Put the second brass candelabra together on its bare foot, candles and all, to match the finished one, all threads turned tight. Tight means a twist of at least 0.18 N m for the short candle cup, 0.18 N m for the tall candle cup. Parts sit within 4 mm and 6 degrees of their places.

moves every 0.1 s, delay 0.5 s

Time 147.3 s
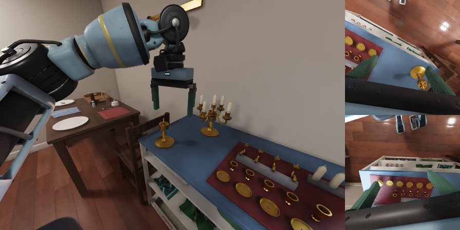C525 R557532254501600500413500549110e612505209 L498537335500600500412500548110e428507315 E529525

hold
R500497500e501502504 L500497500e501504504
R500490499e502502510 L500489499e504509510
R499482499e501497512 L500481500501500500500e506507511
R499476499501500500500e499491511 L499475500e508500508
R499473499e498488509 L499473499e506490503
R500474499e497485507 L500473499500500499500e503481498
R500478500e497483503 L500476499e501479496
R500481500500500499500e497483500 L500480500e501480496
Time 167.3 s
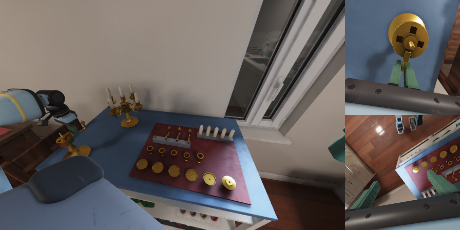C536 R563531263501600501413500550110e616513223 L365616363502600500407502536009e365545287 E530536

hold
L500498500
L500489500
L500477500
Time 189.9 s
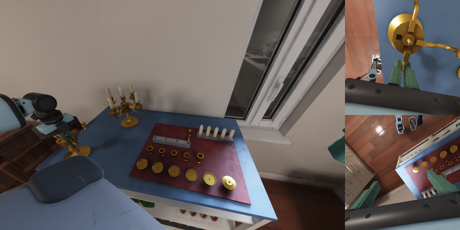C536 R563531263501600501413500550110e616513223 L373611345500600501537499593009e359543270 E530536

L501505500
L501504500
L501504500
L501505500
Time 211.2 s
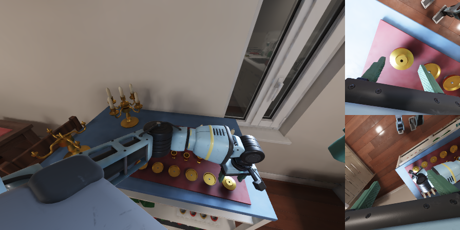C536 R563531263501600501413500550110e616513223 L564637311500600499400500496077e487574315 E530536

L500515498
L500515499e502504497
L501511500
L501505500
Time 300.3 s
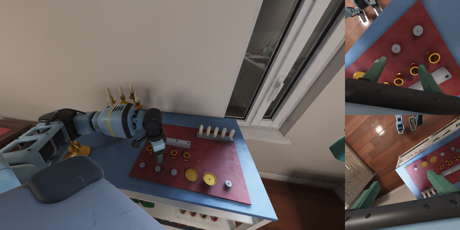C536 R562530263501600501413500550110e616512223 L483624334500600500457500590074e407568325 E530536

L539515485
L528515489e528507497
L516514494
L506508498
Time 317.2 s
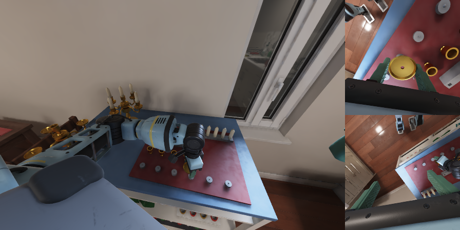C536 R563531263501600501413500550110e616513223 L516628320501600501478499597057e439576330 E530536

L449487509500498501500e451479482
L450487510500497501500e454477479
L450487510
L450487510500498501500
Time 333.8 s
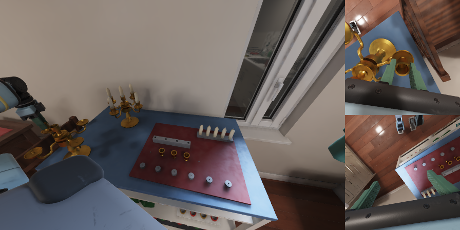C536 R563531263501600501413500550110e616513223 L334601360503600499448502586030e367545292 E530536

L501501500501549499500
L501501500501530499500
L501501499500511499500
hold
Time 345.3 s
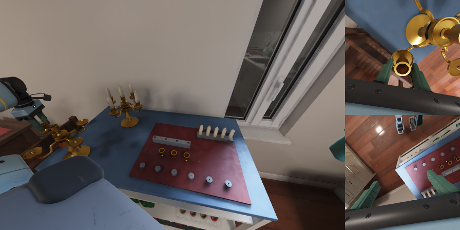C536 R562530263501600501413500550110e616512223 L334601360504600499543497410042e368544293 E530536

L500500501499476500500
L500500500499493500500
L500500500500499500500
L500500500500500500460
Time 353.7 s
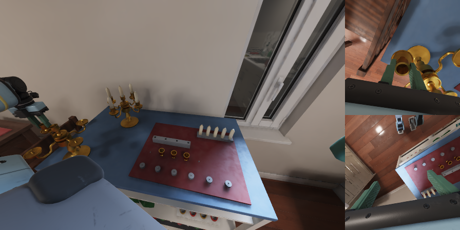C536 R562530263501600501413500550110e616512223 L334601360504600498599496514030e368544293 E530536

L499500500503555498500
L500500500502555498500
L499500500502555499500
L499500499502555498500
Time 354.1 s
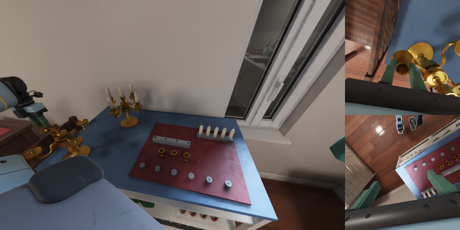C536 R562530263501600501413500550110e616512223 L333601360504600498599496484030e368544293 E530536

L499500499502554498500e499505500
L499500499502554499500
L500500500502555499500
L499501500502555499500
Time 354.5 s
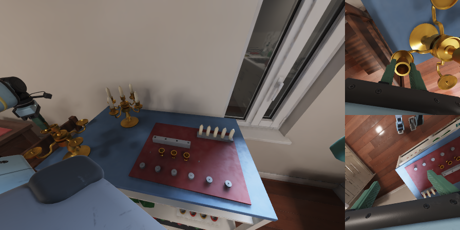C536 R562530263501600501413500550110e616512223 L333601360504600499556497417030e368544293 E530536

L499501500502554499500
L499500500502554499500
L500500500502555498500
L500500500502555498500
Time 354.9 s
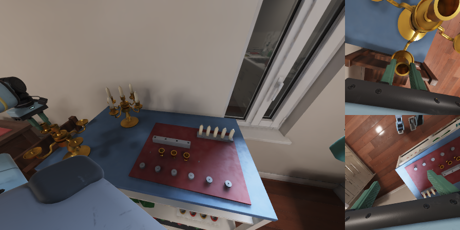C536 R562530263501600501413500550110e616512223 L334601360504600499478500403030e367545292 E530536

L500500500503554498500
L500500500503554498500
L499500500502554498500
L500500500502554498500
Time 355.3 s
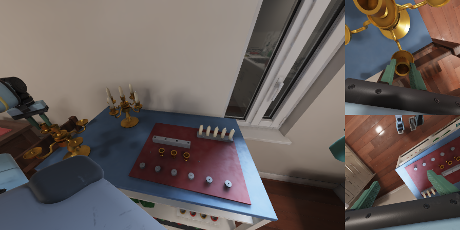C536 R562530263501600501413500550110e616512223 L333601360504600499413503450030e368545293 E530536

L500500499502554498500
L500500499502554498500
L499500499502554499500
L499501499502555499500
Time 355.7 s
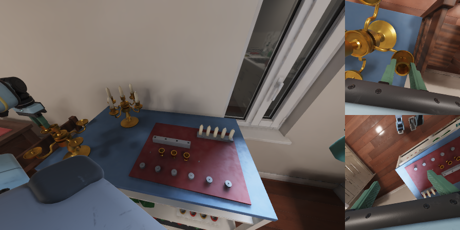C536 R562530263501600501413500550110e616513223 L334601360504600499405504530030e368545293 E530536

L499501500502555499500
L500501500502554499500
L500501500502554499500
L499501500502553499500
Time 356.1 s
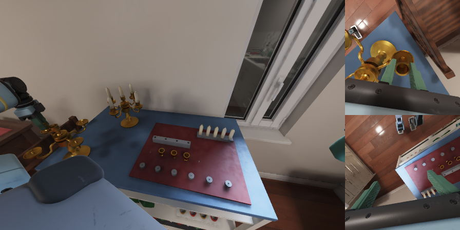C536 R562530263501600501413500550110e616512223 L334601360504600499457503590030e368545293 E530536

L499501500501536499500
L499501500500514499500
hold
hold
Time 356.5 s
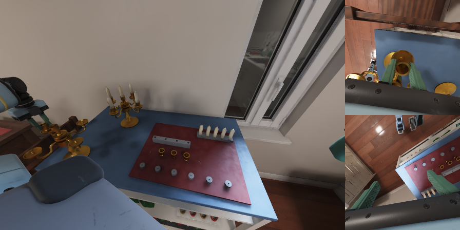C536 R562530263501600501413500550110e616513223 L333601360504600499537500593030e368545293 E530536

L500500500500499500512
hold
L500501500500500500500
hold
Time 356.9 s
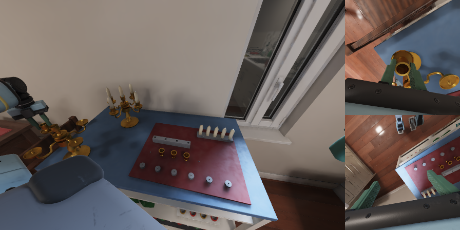C536 R562530263501600501413500550110e616513223 L333601360504600498579498561030e368545293 E530536

L500500500500498500500
L500500500499481500500
L500500500498460501500
L500500500498448501500
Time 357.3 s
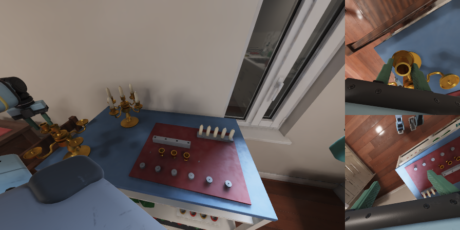C536 R562530263501600501413500550110e616512223 L334601360504600498579498561042e368545293 E530536

L500500500498445501500
L500500500498445501500
L500500500497445501500e499504500
L500500500497445501500
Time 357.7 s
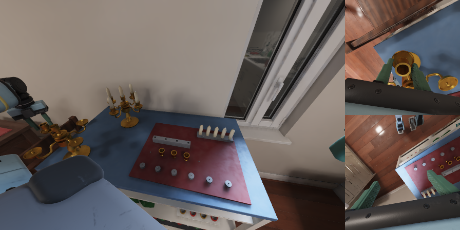C536 R562530263501600501413500550110e616513223 L333602360504600498571498570042e368545293 E530536

L501500501498445501500
L500500499497445501500
L500499499497445501500
L500500500497445501500
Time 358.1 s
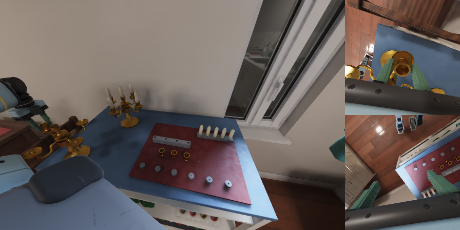C536 R562530263501600501413500550110e616513223 L333602360504600499499501600042e368544293 E530536

L500500500498445501500
L500500500498445501500
L500500500497445501500
L500500500497445501500
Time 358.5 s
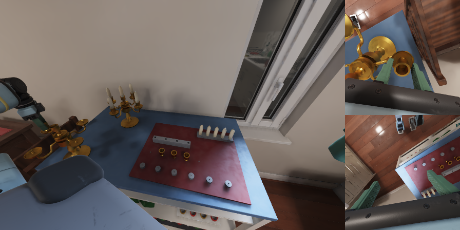C536 R563531263501600501413500550110e616513223 L334602360504600499425504566042e368545293 E530536

L500500500498446501500
L500500500498445501500
L500500500497445501500
L500500500497445501500
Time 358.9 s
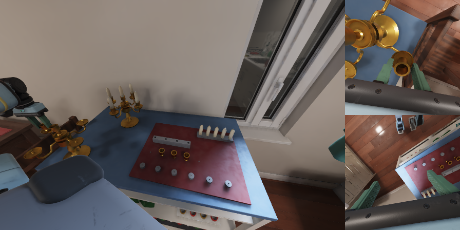C536 R563531263501600501413500550110e616513223 L334602360504600499401504489042e368545293 E530536

L500500501498445501500
L500500500498445501500
L500500500498445501500
L500500500497445501500
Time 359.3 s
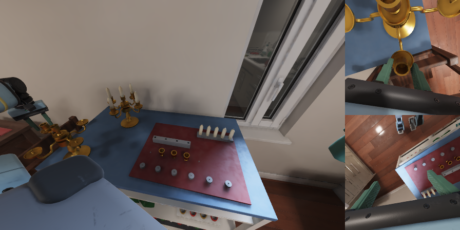C536 R563531263501600501413500550110e616513223 L334602360504600499442502419042e368545293 E530536

L500500500497447501500
L500500500498464501500
L500500500500486501500
hold
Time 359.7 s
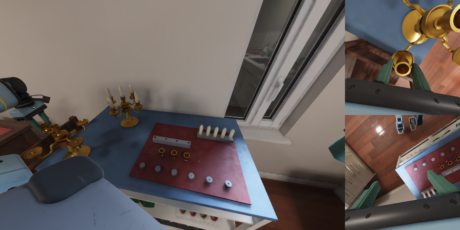C536 R563531263501600501413500550110e616513223 L334602360504600499521498402042e368545293 E530536

L500500500500500500460
L500500500500500500460
L500500500500500500464
hold
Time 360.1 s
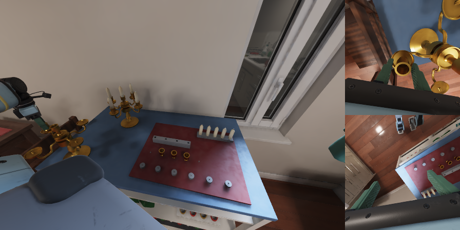C536 R563531263501600501413500550110e616513223 L334602360504600499580496440042e368545293 E530536

L500500500500502500500
L500500500501518499500
L500500500502538499500e499504501
L500500500502549499500
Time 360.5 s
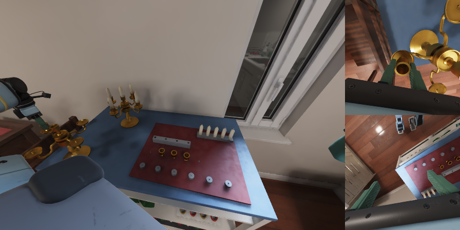C536 R563531263501600501413500550110e616513223 L334602360504600499582496442031e368544293 E530536

L500500500502551498500
L500500500502551498500
L500500500502552498500
L500500499502552499500
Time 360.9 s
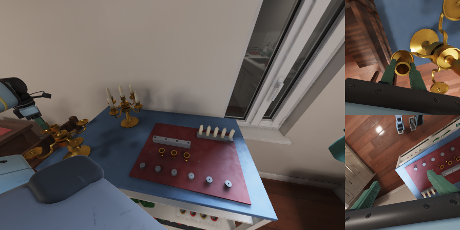C536 R563531263501600501413500550110e616513223 L334602360504600499575497433030e368544293 E530536

L500500499502551499500
L500500499502551499500
L500500500502552498500
L500500500502552498500
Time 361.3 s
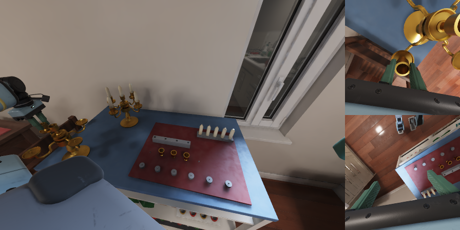C536 R562529263501600501413500550110e616512222 L333601360504600499509499400030e367544292 E530536

L500500500502552499500
L500500499502552499500
L500500499502551498500
L500500499502551498500
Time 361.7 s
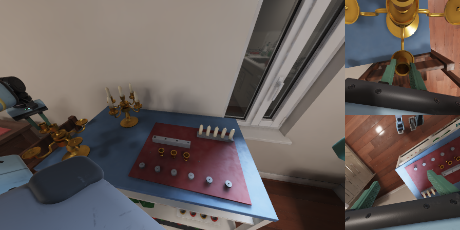C536 R562530263501600501413500550110e616512222 L333601360504600499436502423030e367544292 E530536

L500500499502552498500
L499500499502552498500
L499500500502551498500
L499500500502551498500
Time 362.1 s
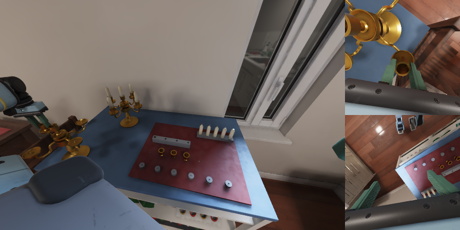C536 R562530263501600501413500550110e616512222 L333601360504600499400504492030e368544292 E530536

L499500499502551498500
L499500499502546498500
L499500499501539499500
L500500500500530499500
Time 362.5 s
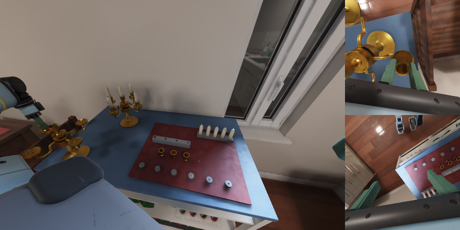C536 R562530263501600501413500550110e616512222 L333601360503600499423504564030e367544292 E530536

L500500500500523500500
L500500499500517500500
L499500499500512499500
L500500499500507499500
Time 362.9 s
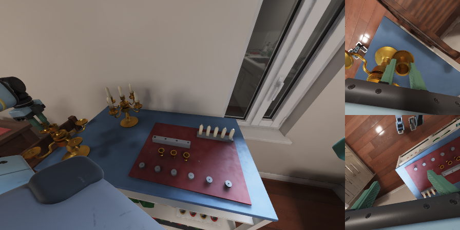C536 R562530263501600501413500550110e616512222 L333601360504600499487501599030e367544292 E530536

hold
hold
L500500499499501500514
hold
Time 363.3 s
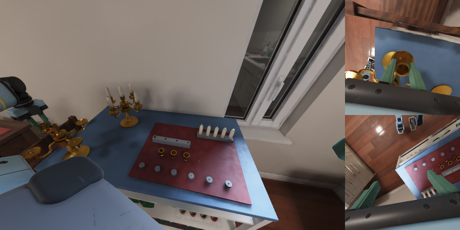C536 R562530263501600501413500550110e616512222 L333601360504600499523500597030e367544292 E530536

L500500499
L500500500500501500500
L500496500
L500486500
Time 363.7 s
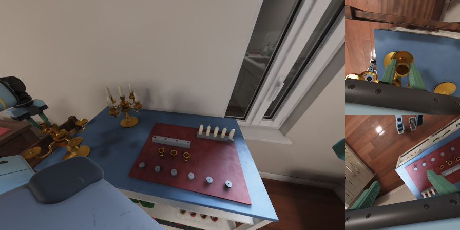C536 R562530263501600501413500550110e616512222 L333601360504600499528500596030e368544292 E530536

L502476500
L506470499
L514471499500498500508
L527476498500493501500
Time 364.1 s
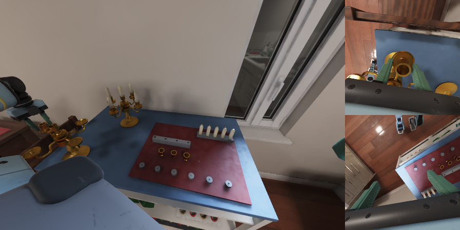C536 R562530263501600501413500550110e616512223 L333601360504600498529500596044e368544293 E530536

L538483497499489501500
L546488496499488500500
L551491496500488500500
L552494496500488500500
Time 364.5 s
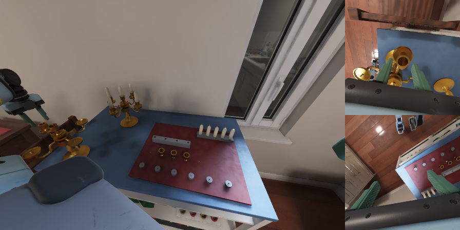C536 R562530263501600501413500550110e616512222 L334592359504600499529500596044e367543292 E530536

L552498496499487500500
L552502496499487500500
L552506496499488500500
L552511496500488500500
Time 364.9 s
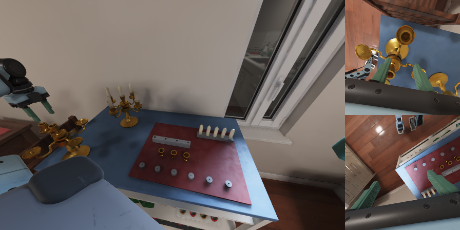C536 R562530263501600501413500550110e616512223 L350583359503600499516501599052e364537285 E530536

L551515497500488499500
L549518497500488499500
L548520497500488500500
L547521497499489500500
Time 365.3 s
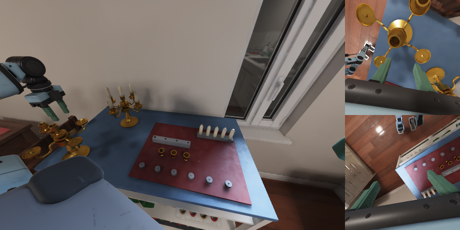C536 R562530263501600501413500550110e616512223 L372582357502600499497501600052e363535281 E530536

L547521497499489500500
L547522496500489500500
L547522496500489500500
L547521497500488500500
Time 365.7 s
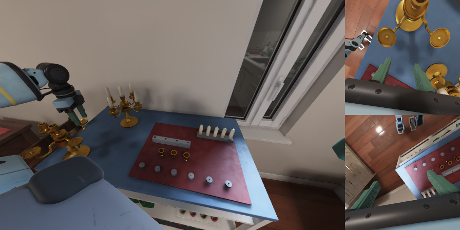C536 R562530263501600501413500550110e616512223 L394588356502600499479501598052e364536284 E530536

L547521497500488500500
L547521497500489500500
L547521496500489501500e524524526
L547521496500489501500
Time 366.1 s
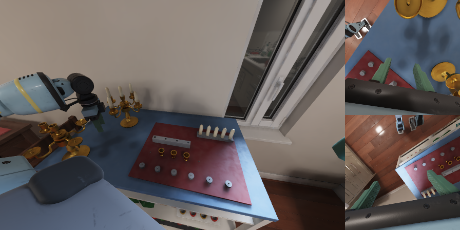C536 R562530263501600501413500550110e616512222 L415597354502600499462502593052e368543293 E530536

L547520497501489500500
L547521497500488500500
L547521497500488500500
L547522497500489500500
